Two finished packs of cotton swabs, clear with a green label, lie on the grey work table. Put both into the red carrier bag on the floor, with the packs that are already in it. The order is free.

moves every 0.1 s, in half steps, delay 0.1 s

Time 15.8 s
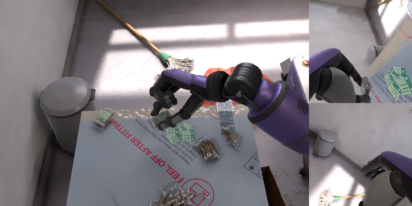C550 R553706664500600500400500501168t526481716i537682718m507683719r478684713l451681680e642684759 L486745444433569472540502408015t526448718i527390720m511424627r483429614l463431603e640748386

L519500610503488500500
L520508611503488500500
L521512610503488500500
L524516609503488500500
L527520606503486500500
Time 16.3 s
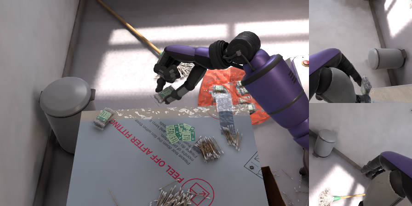C550 R553706664500600500400500501168t526481716i537682718m507683719r478684713l451681680e642684759 L491747473438570465553504415015t526448718i527390720m511424628r483429614l463431603e628754400

L528528604501486498500
L530536601501486498500
L532542598501484498500
L535546595502484497500
L537552592501486496500
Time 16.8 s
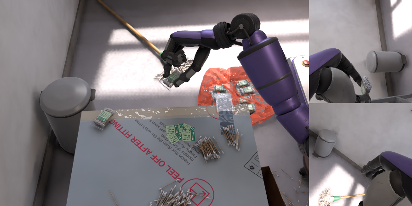C550 R553706664500600500400500501168t526481716i537682718m507683719r478684713l451681680e642684759 L499756500446572457566506425015t526448718i527390720m511424628r483429614l463431603e618763420

L538556587500486497500
L539562583501484498500
L541568577501484498500
L542574571500484497500
L543576566500486497500
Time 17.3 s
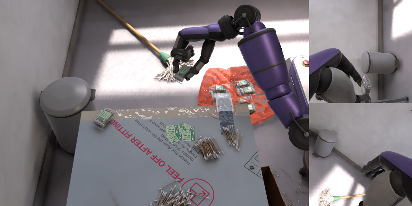C550 R553706664500600500400500501168t526481716i537682718m507683719r478684713l451681680e642684759 L509773522455574451578506437015t526448718i527390720m511424628r483429614l463431603e615774441

L543578563501486496500e515540558
L543580556500486497500e518540553
L544584552500486497500e524544552
L545586550502486497500e531546550
L545586547502488497500e533542546
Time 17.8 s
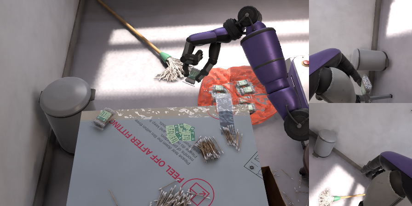C550 R553706664500600500400500501168t526481716i537682718m507683719r478684713l451681680e642684759 L521795537464576446586505450015t526448718i527390720m511424628r483429614l463431603e619785457

L544584545501488498500e534540545
L545588543501488498500e536540546
L547588544502488497500e536540549
L545586543501486498500e536536549
L544584545501486498500e536532549
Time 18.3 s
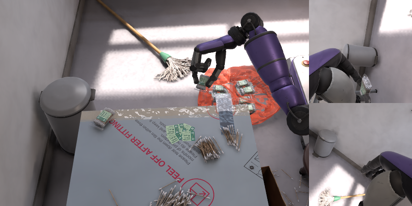C550 R553706664500600500400500501168t526481716i537682718m507683719r478684713l451681680e642684759 L534819549473578443593504463015t526448718i527390720m511424628r483429614l463431603e628796470

L544586545501488498500e538530550
L544586545502488497500e539530548
L545586543504488498500e541528549
L547586544503488500500e541524549
L547586544503488500500e539520548
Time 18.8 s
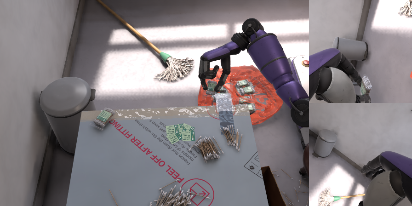C550 R553706664500600500400500501168t526481716i537682718m507683719r478684713l451681680e642684759 L546843561483579441597503477015t526448718i527390720m511424628r483429614l463431603e637803485

L545586543503490500500e516506539
L545586543504490498500e484488528
L544584542504490498500e468476526
L540580539505488496500e466472532
L537572537508488496500e470470535
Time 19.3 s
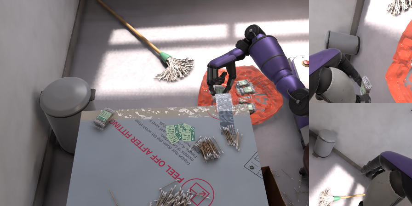C550 R553706664500600500400500501168t526481716i537682718m507683719r478684713l451681680e642684759 L559867572490579439599504489015t526448718i527390720m511424628r483429614l463431603e638803496

L532560531506492495500e475472531
L524546525506494495500e483480527
L519534519508494493500e497494520
L513522512e506502512
L506508505
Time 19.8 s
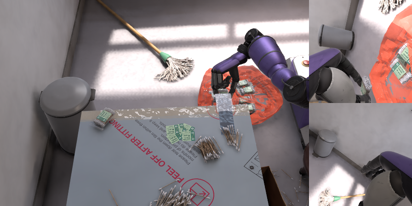C550 R553706664500600500400500501168t526481716i537682718m507683719r478684713l451681680e642684759 L566882579496580440600502497015t526448718i527390720m511424628r483429614l463431603e633797506

L502500501
L500498500503500500500
hold
hold
hold
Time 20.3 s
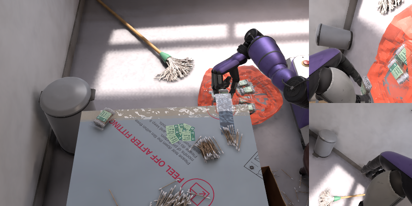C550 R553706664500600500400500501168t526481716i537682718m507683719r478684713l451681680e643684759 L566882580497581441600501497015t526448718i527390720m511424628r483429614l463431603e634797506

hold
hold
L500498500
hold
hold
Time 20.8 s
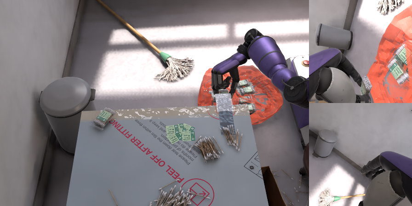C550 R553706664500600500400500501168t526481716i537682718m507683719r478684713l451681680e643684759 L566882580497581441600501497015t526448718i527390720m511424628r483429614l463431603e634797506

hold
hold
hold
hold
hold
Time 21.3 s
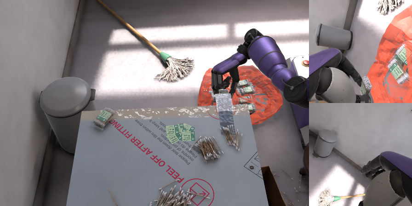C550 R553706664500600500400500501168t526481716i537682718m507683719r478684713l451681680e643684759 L566882580497581441600501497015t526448718i527390720m511424628r483429614l463431603e634797506

hold
hold
hold
hold
L501514498
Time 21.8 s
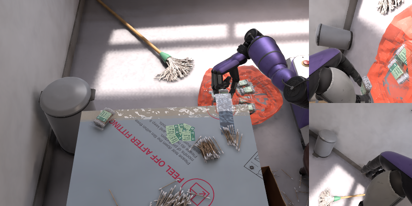C550 R553706664500600500400500501168t526481716i537682718m507683719r478684713l451681680e643684759 L566882580497581441600501497015t526448718i527390720m511424628r483429614l463431603e634797506

L501532498
L501548498
L502552501
L503556502
L503560500e517508517
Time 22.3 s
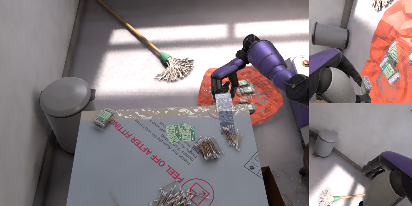C550 R553706664500600500400500501168t526481716i537682718m507683719r478684713l451681680e643684759 L566893580498580440600500498015t526448718i527390720m511424628r483429614l463431603e637798510

L503558500e515506516
L502548501e517506515
L502536501e515504511
L500530500
L502522501
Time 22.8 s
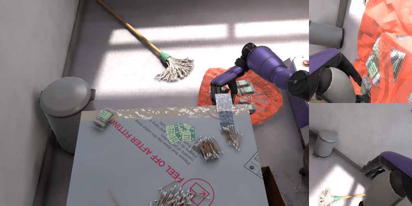C550 R553706664500600500400500501168t526481716i537682718m507683719r478684713l451681680e642684759 L566907580498580440600501498015t526448718i527390720m511424628r483429614l463431603e641799516

L502514501
hold
L501500498
hold
hold
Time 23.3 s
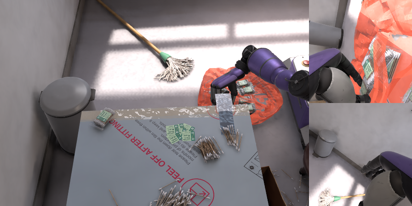C550 R553706664500600500400500501168t526481716i537682718m507683719r478684713l451681680e643684759 L567910580497581441600501497015t526448718i527390720m511424628r483429614l463431603e642800517

hold
hold
hold
hold
hold
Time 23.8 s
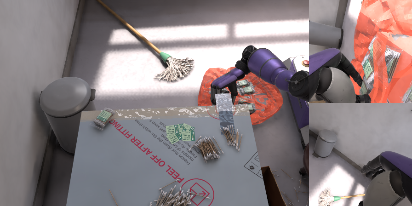C550 R553706664500600500400500501168t526481716i537682718m507683719r478684713l451681680e643684759 L567910580497581441600501497015t526448718i527390720m511424628r483429614l463431603e642800516

Lt501500500i499500500
Lt500505500i499494500m499500501r500500501l500500501
Lt500513500i499486500m499500502
Lt500515500i500483500r500501502
Lm500500501l501500501
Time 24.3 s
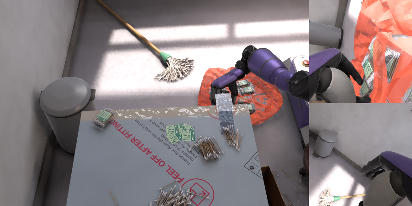C550 R553706664500600500400500501168t526481716i537682718m507683719r478684713l451681680e643684759 L567910580497581441600501497029t526457718i527381720m511424629r483429615l462431604e642800516

Lr500500501
hold
hold
hold
hold
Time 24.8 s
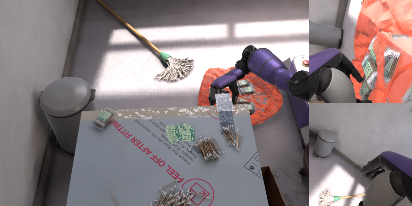C550 R553706664500600500400500501168t526481716i537682718m507683719r478684713l451681680e643684759 L567910580497581441600501497040t526465718i527372720m511424630r483430616l463431604e642800516

hold
hold
hold
hold
hold
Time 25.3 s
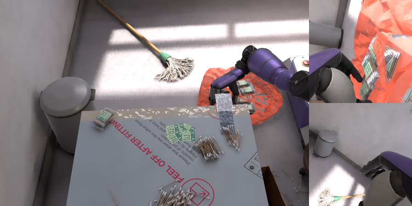C550 R553706664500600500400500501168t526481716i537682718m507683719r478684713l451681680e643684759 L567910580497581441600501497040t526465718i527372720m511424630r483430616l463431604e642800516

hold
hold
hold
hold
hold
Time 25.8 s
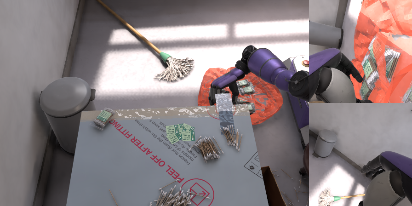C550 R553706664500600500400500501168t526481716i537682718m507683719r478684713l451681680e642684759 L567910580497581441600501497040t526465718i527372720m511424630r483430616l463431604e642800516

hold
hold
L500490500
L500470500
L500448500
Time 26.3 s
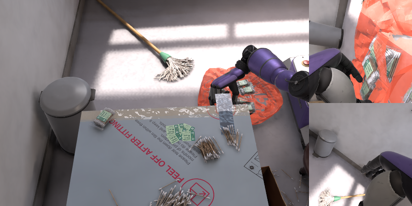C550 R553706664500600500400500501168t526481716i537682718m507683719r478684713l451681680e642684759 L567909580497581441600502497040t526465718i527372720m511424630r483430616l463431604e642800516

L498430499
L498416496e475488480
L496402495e469482482
L490394490e466478485
L479394482494498498500e463476486
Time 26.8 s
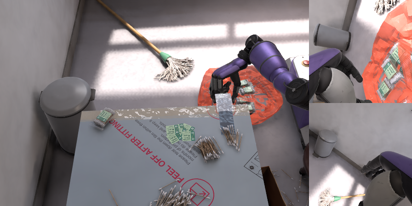C550 R553706664500600500400500501168t526481716i537682718m507683719r478684713l451681680e643684759 L566887579495582444600503495041t526465718i527372720m511424630r483430616l463431604e636799505

L466400472492500497500e450464481
L455408460491502496500e432448470
L447412454492504497500e436446466
L445414450492502497500e450456463
L443416449492502497500e457462464
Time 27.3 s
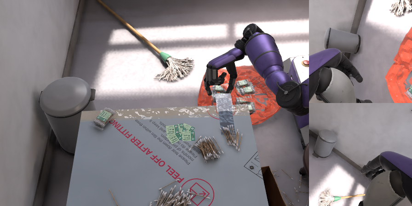C550 R553706664500600500400500501168t526481716i537682718m507683719r478684713l451681680e643684759 L556862570492581442599504491041t526465718i527372720m511424630r483430616l463431604e622790492

L443418449494504498500e460462463
L443418449494504498500e464460461
L442414450496504499500e466458462
L443416449496504499500e467458461
L443418449494504501500e468460462
